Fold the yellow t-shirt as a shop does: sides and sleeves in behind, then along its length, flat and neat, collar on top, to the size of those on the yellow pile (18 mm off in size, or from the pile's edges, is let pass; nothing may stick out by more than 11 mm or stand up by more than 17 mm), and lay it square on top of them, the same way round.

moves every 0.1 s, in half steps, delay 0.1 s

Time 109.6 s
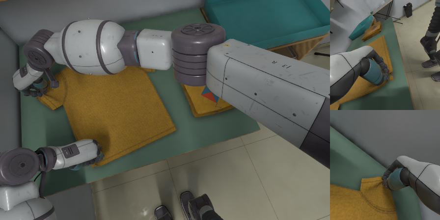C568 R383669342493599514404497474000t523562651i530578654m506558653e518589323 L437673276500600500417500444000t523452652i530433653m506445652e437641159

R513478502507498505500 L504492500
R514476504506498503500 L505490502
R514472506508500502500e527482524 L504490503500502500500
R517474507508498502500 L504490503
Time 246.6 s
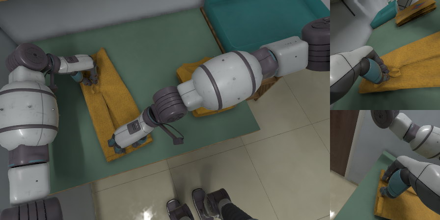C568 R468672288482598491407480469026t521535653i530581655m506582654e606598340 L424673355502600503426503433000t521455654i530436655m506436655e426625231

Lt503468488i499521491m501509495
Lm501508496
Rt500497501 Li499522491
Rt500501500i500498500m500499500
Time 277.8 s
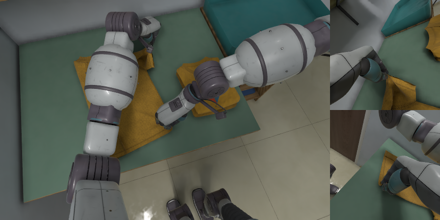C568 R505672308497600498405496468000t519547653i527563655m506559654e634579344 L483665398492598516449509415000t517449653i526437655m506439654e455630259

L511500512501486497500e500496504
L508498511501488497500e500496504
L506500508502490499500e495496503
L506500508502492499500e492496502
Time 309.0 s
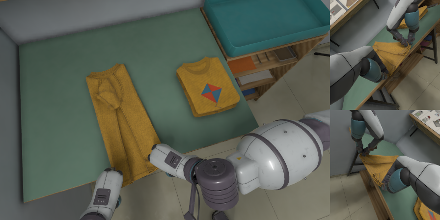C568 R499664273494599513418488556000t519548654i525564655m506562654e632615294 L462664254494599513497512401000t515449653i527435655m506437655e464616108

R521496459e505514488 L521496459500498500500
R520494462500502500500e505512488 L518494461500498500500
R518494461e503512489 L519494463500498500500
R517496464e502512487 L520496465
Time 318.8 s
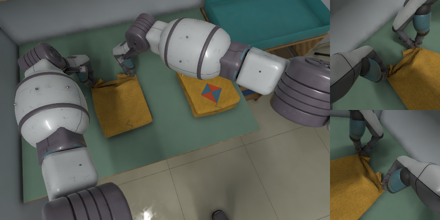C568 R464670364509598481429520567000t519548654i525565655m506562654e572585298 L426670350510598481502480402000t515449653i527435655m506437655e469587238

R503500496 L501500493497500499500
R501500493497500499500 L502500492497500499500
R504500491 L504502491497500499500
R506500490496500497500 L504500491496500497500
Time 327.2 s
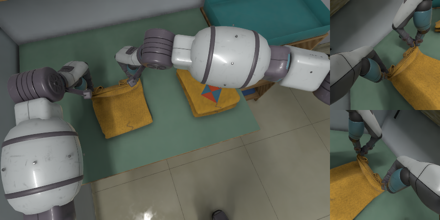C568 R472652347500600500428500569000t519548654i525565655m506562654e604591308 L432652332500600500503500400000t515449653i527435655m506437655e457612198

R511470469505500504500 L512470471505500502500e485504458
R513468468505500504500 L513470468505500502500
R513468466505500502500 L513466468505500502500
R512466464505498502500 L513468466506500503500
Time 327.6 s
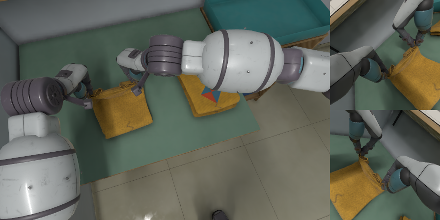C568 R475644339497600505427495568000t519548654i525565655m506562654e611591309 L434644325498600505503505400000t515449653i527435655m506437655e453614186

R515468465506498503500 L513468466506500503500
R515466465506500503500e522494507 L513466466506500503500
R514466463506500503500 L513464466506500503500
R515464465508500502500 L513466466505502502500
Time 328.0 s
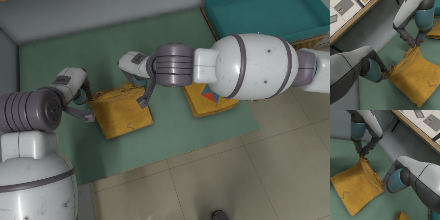C568 R478636332494599510427489567000t519548654i525565655m506562654e616591310 L437636318494599510503511401000t515449653i527435655m506437655e451615177

R516468462507500501500 L512464464505500502500
R513460461505498502500 L514460463508500502500
R513456461506500503500 L515456460509500504500
R515456460508500502500e510490506 L517456459506500503500
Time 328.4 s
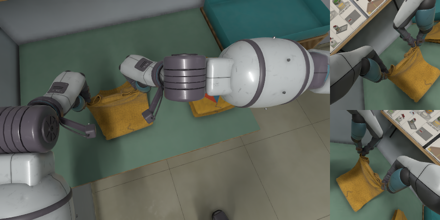C568 R481628324492598516427484566000t519548654i525565655m506562654e619591311 L440628310492598516502516401000t515449653i527435655m506437655e450615167

R517456459508500502500e508488507 L515456460506500503500
R516454462508500502500 L516458462508500502500
R515462460506500503500 L515462460506500503500
R513466461507500505500 L515466460506502503500
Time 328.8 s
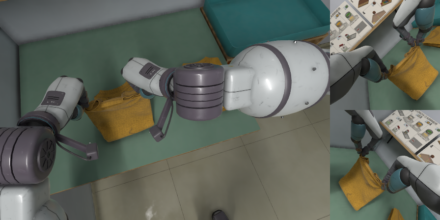C568 R484619316490597521428478565000t519548654i525565655m506562654e621589312 L443619302489597521502522402000t515449653i527435655m506437655e448614160

R514474463508500502500 L514472463508500502500
R515486465507500501500 L515488465506500503500
R513498466505500502500e504504498 L512498464504500503500
R514508463e504508495 L512508464
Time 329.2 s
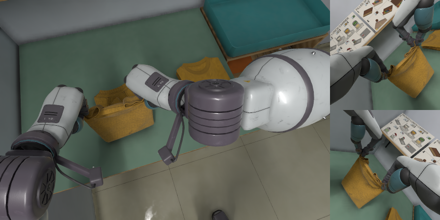C568 R487613307487595527428472564000t519548654i525564655m506562654e622590311 L447613293486595527501527404000t515449653i527435655m506437655e448614148

R514516463e503514494 L512516464
R513524468 L513524468
R508526477 L510526476
R502522492497500499500 L502522492497500499500
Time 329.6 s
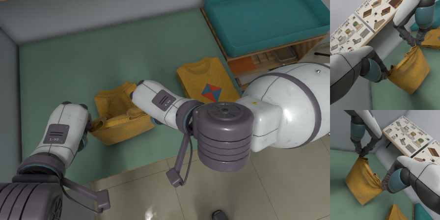C568 R490617300486595528428471563000t519548654i525564655m506562654e623594309 L449617286486595527501528404000t515449653i527435655m506437655e450615140

R498524508494500497500 L497522506494500497500
R491524525493500495500 L493524524493500495500
R487522534491500496500 L488524536493500495500
R486524537492500498500e500494504 L484526538492500498500
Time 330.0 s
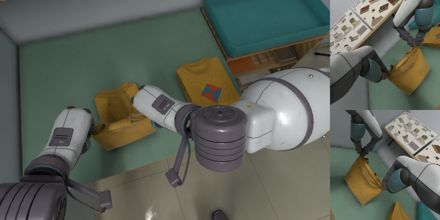C568 R489622302489597524428476565000t519548654i525564655m506562654e623595309 L449622288489597524501524403000t515449653i527435655m506437655e450615145

R486528537494500497500e499494503 L485528535492500498500
R486532537494500497500e498498501 L486532537494500497500
R484534538492500498500e497500499 L485532540494500497500
R483538541492500498500 L483536541494500497500
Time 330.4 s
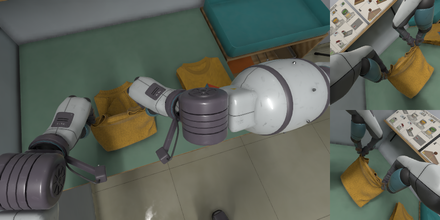C568 R486629310492598518427481566000t519548654i525565655m506562654e622594309 L445629296491598518502518402000t515449653i527435655m506437655e450616155

R484538542494500497500 L482538543495500498500
R484538542495500498500 L482540543495500498500
R484538542495500498500 L484538542494500497500
R484538542494500497500 L483536541494500497500
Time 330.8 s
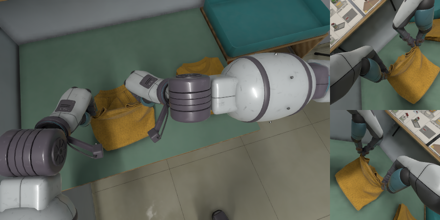C568 R483636318494599513427486567000t519548654i525565655m506562654e620595309 L442636304493599513502513401000t515449653i527435655m506437655e451617163

R483536541495500498500e487496500 L485536540495500498500
R484536538495500498500 L484536538495500498500
R486534537495500498500 L486534537495500498500
R488534533495500498500 L487532534495500498500
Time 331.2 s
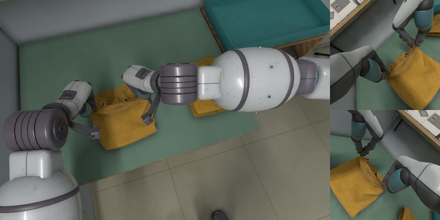C568 R479645327496600509427491567000t519548654i525565655m506562654e617594308 L439645313496600508502508400000t515449653i527435655m506437655e453617173

R488532533495500498500 L487532534495498498500
R487530532495500498500 L486530533496498497500
R487528532495500498500 L487530532496500497500
R489528531496500497500 L488528529495500498500
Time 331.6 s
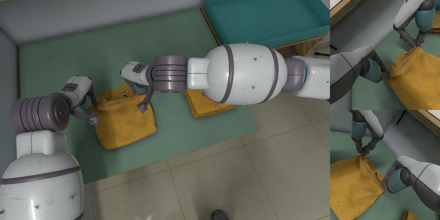C568 R477652334498600504426496568000t519548654i525565655m506562654e612595307 L436652320498600504503504400000t515449653i527435655m506437655e455616182

R489528531496500497500 L489526531495500498500
R488526529495500498500e477494499 L488526529495500498500
R489526526495500498500e477494499 L490526528496500497500
R489524526496500497500e478496496 L489526526497500499500
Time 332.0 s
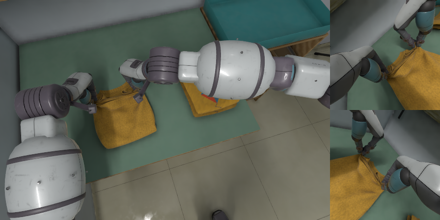C568 R474659341500600499426501568000t519548654i525565655m506562654e606594307 L433659328501600499502499400000t515449653i527435655m506437655e457614194

R491526525496500497500e477500494 L490524524496500500500
R491522525496500497500e478498496 L490522524495500498500
R492522523496500497500e479498495 L490520524
R491520521497500499500e478500493 L492522523497500499500
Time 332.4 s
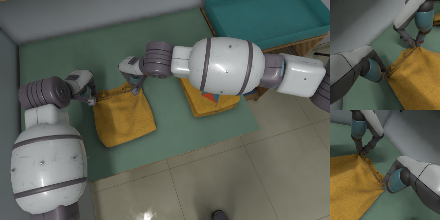C568 R472664347503600496426505567000t519548654i525565655m506562654e601594306 L431664333502600495502495400000t515449653i527435655m506437655e459612202

R492518520497500499500e481500494 L492520518497500499500
R497510511e489498497 L495508512497500499500
R499506503
L500498500
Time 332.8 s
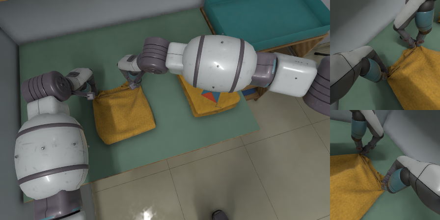C568 R471668350503600494426507567000t519548654i525565655m506562654e598593305 L430668336504600493502493400000t515449653i527435655m506437655e460610206

hold
hold
hold
hold
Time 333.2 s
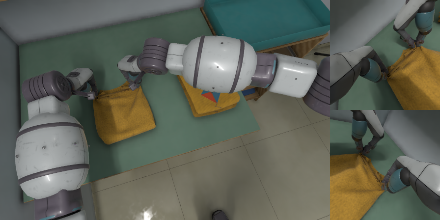C568 R471667350503600494426506567000t519548654i525565655m506562654e598593305 L430667336503600493502493400000t515449653i527435655m506437655e460610206

R499500503
hold
hold
hold
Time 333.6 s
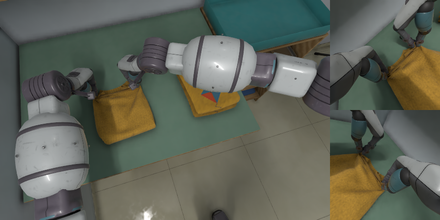C568 R470667350503600494426506567000t519548654i525565655m506562654e598593305 L430667336503600493502493400000t515449653i527435655m506437655e460610206

R500500500
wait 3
R504488491501500502500 L504488491503500501500
R508476482 L508476480504500503500
R510470476504500503500 L511470474504500503500
R510468472505498502500 L513470473505500502500
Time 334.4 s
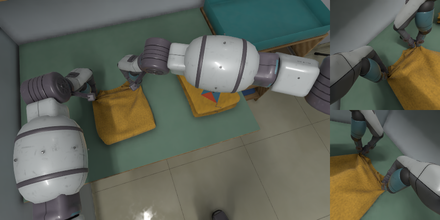C568 R471665348502600495426505567000t519548654i525565655m506562654e600593306 L431665334502600495502495400000t515448653i527435655m506437655e459611202

R510468472505498502500 L511468469505500502500
R510466472504498503500 L511466469505500502500
R512464471504498503500 L512462467
R513462466505498502500e526492511 L515464465503500501500
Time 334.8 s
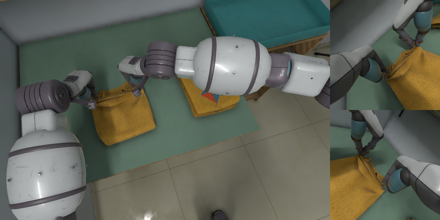C568 R474657342500600499425500566000t519548654i525565655m506562654e608594307 L433656327500600500503500400000t515448653i527435655m506437655e456614190

R515460465505500502500e526490511 L514462463505500502500
R514458463505498502500 L515460460506500503500
R515458460505498502500 L516458458506500503500
R517458459505498502500 L518458457505500502500
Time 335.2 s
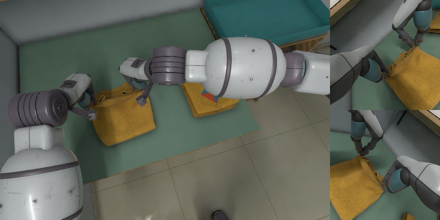C568 R477648334498600504424496565000t519548654i525565655m506562654e614592309 L437648319497600504503504400000t515448653i527435655m506437655e453616179

R516456458506498503500 L517456455505500502500
R518452457507500505500 L517450455508500502500
R518448454509500504500e520490508 L518448454509502504500
R519444451511500503500 L519446451509500504500
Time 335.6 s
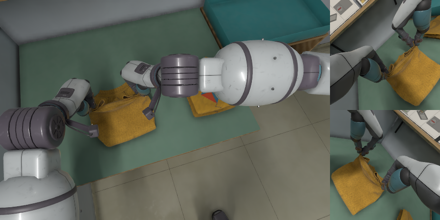C568 R480639326495599509424490565000t519548654i525565655m506562654e618592310 L440639310495599509503509400000t515448653i527435655m506437655e451616171

R519442451511500503500 L518442449509500504500
R520446448509500504500 L520446448509500504500
R519450447509500504500 L519452447509500504500
R521460446509500504500e506496503 L521460446511500503500e499500439
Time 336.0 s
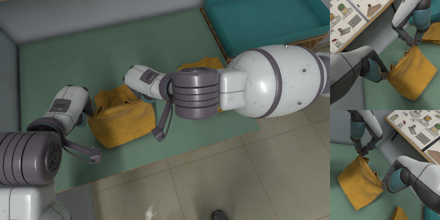C568 R484626315491598517425482564000t519548654i525564655m506562654e622591311 L444626300491598517502517401000t515449653i527435655m506437655e449615158

R523474445509500504500e505500502 L523472445509500504500e506502435
R524486442508500502500 L524486442507500505500
R523498440505500502500 L523498440
R523510438 L523510438
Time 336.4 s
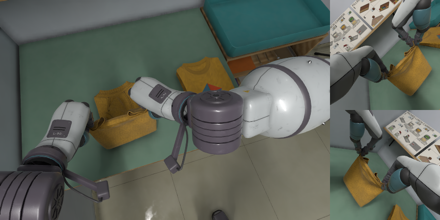C568 R489620303488596524426475562000t519548654i525564655m506562654e624592311 L449620288487596524501525403000t515449653i527435655m506437655e449615144

R525518437e501520488 L525518437
R527524436e501520488 L527524436
R527528436e500526484 L527530436
R528532433e500530479 L527532436
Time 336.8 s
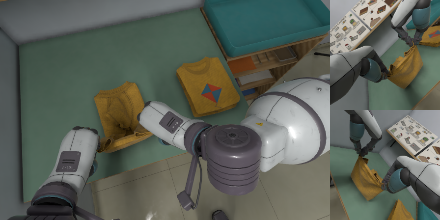C568 R495624287487596525426474562000t519548654i525564655m506562654e625598307 L455624272487596525501525403000t515449653i527435655m506437655e452613123

R526532438 L524532439
R524534442 L524534442
R520534448498500496500 L521536446498500496500e527494440
R519536451495500496500e500522482 L519534451495500496500
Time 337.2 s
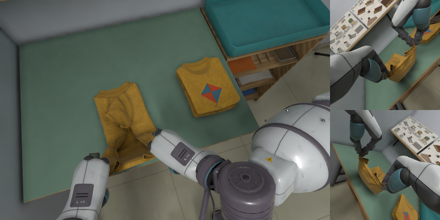C568 R500631274487596525426474562000t519548654i525564655m506562654e625605302 L460631259487596525501525403000t515449653i527435655m506437655e458611108

R518538454494500497500e502520483 L518536457494500497500
R518538457494500497500 L517538459495500498500
R517544459494500497500 L519544458494500497500
R516542462495500496500 L518540461494500497500
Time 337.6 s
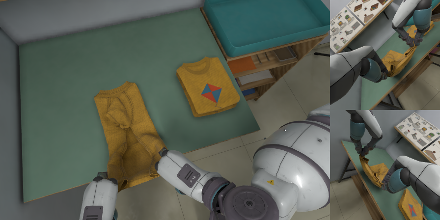C568 R504640264490597520425479563000t519548654i525564655m506562654e626611297 L464640249490597521502521402000t515449653i527435655m506437655e462609098

R515542465495500496500 L514542463494500497500
R513544466495500498500e509520484 L512544467495500498500
R513544468495500498500 L511544469495500498500
R514542472496500497500 L512544471495500498500
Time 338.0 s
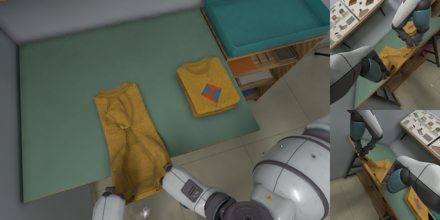C568 R507648257492598517425482564000t519548654i525564655m506562654e627615294 L467648241492598517502518402000t515449653i527435655m506437655e466608093

R513540473496500497500 L513542473495500498500
R509540475495500498500 L512538476496500497500
R509538479e510512488 L508536477496500497500
R509532484497500499500 L506532481
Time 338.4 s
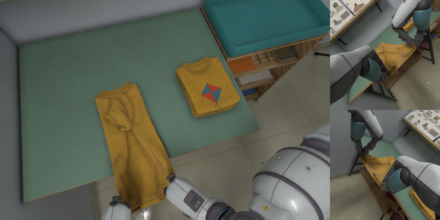C568 R510658250493599513425486564000t519548654i525564655m506562654e630620289 L470658235493599514502514401000t515448653i527435655m506437655e470607087

R505520488 L503520489497500499500
L501508497
hold
hold
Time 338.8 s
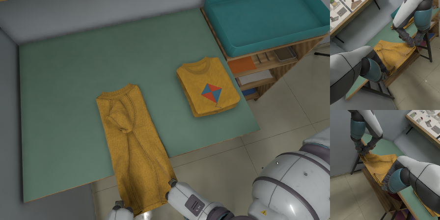C568 R511661248494599513425487564000t519548654i525564655m506562654e630621288 L471661233494599512502512401000t515448653i527435655m506437655e471607086

hold
hold
R496500514503500501500 L497500511504500503500
R491500525506500503500 L493500524506500503500
R488502529509500504500 L489502531509500504500
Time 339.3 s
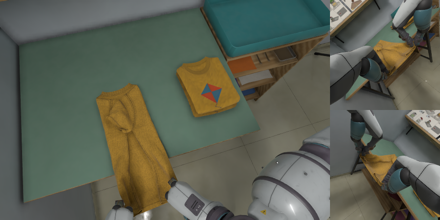C568 R510661250493599514425485564000t519548654i525564655m506562654e631620289 L470662234493599514502514401000t515449653i527435655m506437655e471609088

R489504526508500502500 L490504528509500504500
R493504517509500504500 L492502515509500504500
R501498502507500505500e501496502 L498496501509500504500
R515484465 L513484466
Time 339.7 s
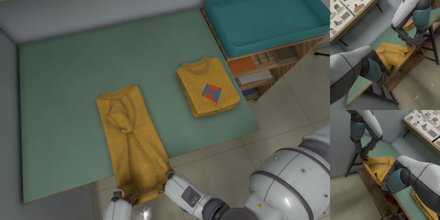C568 R508662255490597520425479563000t519548654i525564655m506562654e631619290 L468662239490597520501520402000t515449653i527435655m506437655e474611088

R524472439503500501500 L523472440
R519480451 L519482451
R506494486e493502499 L506494486
R493508517e498490510 L492508518
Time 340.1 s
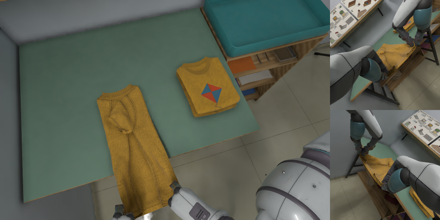C568 R512658246489597522425477563000t519548654i525564655m506562654e630622287 L472658230489597522501522403000t515449653i527435655m506437655e477605080

R485516535e505488513 L485518535
R484518538e507490512 L486518537
R488514529 L490514528
R495506516 L493504517
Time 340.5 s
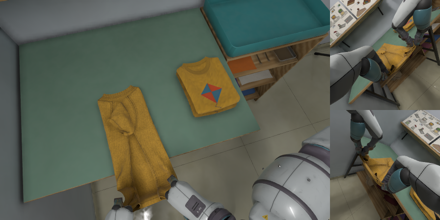C568 R509661252490597522425478563000t519548654i525564655m506562654e630620289 L469661236489597521501522402000t515449653i527435655m506437655e475609085

R501498502 L499498503
R513486468 L513486468
R524474439e491516482 L524474439e528462438
R519478451e489510488 L519478451e525472453
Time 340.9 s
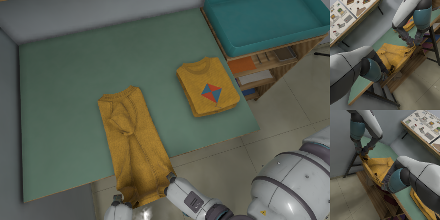C568 R509660251489597522425478563000t519548654i525564655m506562654e630620288 L470660236490597521501522402000t515449653i527435655m506437655e475609085

R506490481e494504497 L508490480e509490484
R499502498 Le499498498
hold
hold
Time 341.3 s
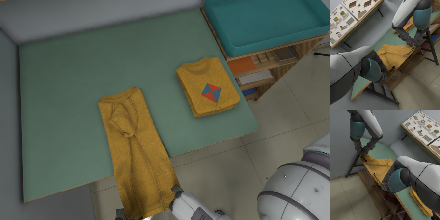C568 R512657245489597522425477563000t519548654i525564655m506562654e629622287 L472657229489597522501522402000t515449653i527435655m506437655e478605078

L502500499
hold
hold
R500500500
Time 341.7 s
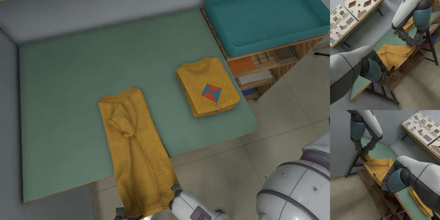C568 R512657245489597522425478563000t519548654i525564655m506562654e629622287 L472657229489597522501522402000t515449653i527435655m506437655e478605079

hold
R501500497
hold
hold
